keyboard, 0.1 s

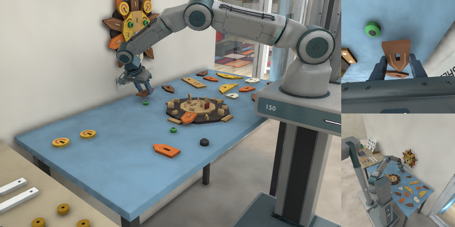R -120 437 1294, 27 87 42, -85 0 53, 45. Base. Camera 1302, 0 39 92, 100 1 0

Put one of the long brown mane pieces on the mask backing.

> d16 r11 s2 q1 x10
